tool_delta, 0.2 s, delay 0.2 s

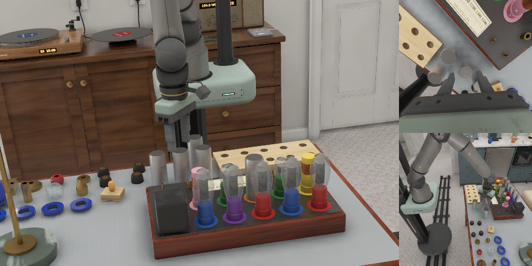R -88 553 1239, 0 100 0, -52 0 -85, 52. Base. Camera 675, -3 39 92, 100 7 0

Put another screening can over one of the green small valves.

R501501527 B500500500
